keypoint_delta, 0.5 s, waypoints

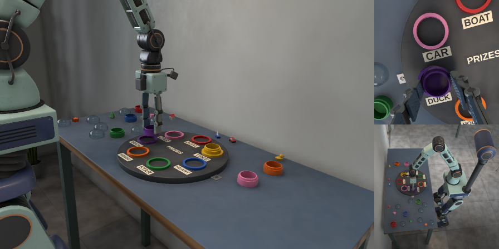R -109 335 944, 1 100 1, 68 0 -73, 52. Base. Camera 412, 1 33 94, 100 -4 0

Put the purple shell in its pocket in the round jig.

R487511501504499493491499507 B500500500
